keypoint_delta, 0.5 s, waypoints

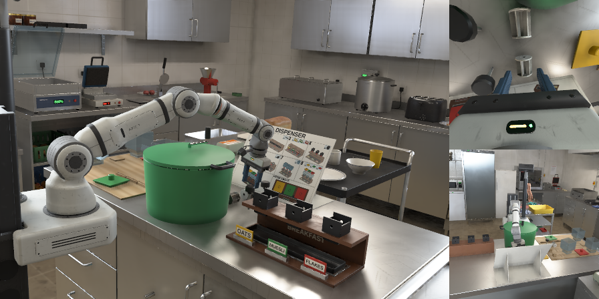R 135 570 1739, -13 98 14, -71 -19 68, 54. Base. Camera 641, 1 25 97, 100 -5 0

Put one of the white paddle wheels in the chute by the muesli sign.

R496535505 B500500500
